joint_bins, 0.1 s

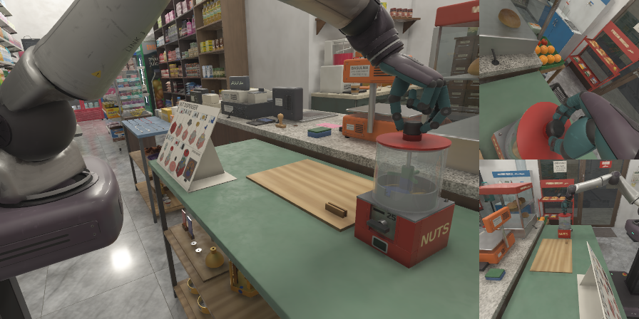R joints 40 54 56 68 100 -72 -95, 677 -209 263, 0 1 -100, 44 -90 -1, 25, tips 14 26 124, 23 67 125, 6 66 124, -10 40 60, -21 41 54. Torso joints 720. Base. Camera 128 -511 391, 45 84 -31, 87 -50 -7

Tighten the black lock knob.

115 138 121 102 133 105 147 27 128 127 129 128 128 129 128 129 129 128 128 128 128 128 128 128 128 128 128
